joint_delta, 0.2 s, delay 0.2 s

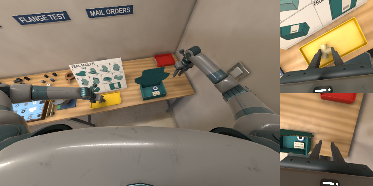R joints 43 39 -48 89 53 -90 21, 647 -318 162, 10 2 -99, 22 -97 0, 40. L joints 57 60 -110 110 36 -48 68, 444 362 29, 20 -3 -98, -14 -99 0, 42. Torso joints 927. Base. Head 1 63. Camera 120 2 832, 45 1 -89, 2 -100 0

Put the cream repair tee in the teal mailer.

R500500500499500500500500 L535533512559536459479492 B500500500
